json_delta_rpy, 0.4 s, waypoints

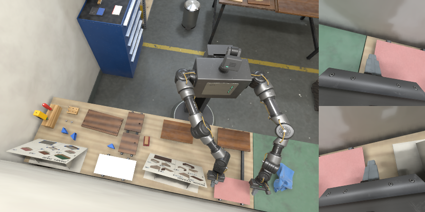R 751 -18 64, 59 -10 -80, -16 -99 0, 0. L 799 274 64, 59 -10 -80, -16 -99 0, 0. Base. Camera 768 -419 1518, -40 0 -92, -2 100 1

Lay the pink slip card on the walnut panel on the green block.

{"right": {"position": {"x": 2.5, "y": 10.7, "z": -25.3}}, "left": {"position": {"x": 1.5, "y": 4.7, "z": -25.0}, "rotation": {"roll": -0.1, "pitch": 0.0, "yaw": 0.0}}, "base": {"forward": 0.1, "left": 0.0, "turn_left": 0.0}}
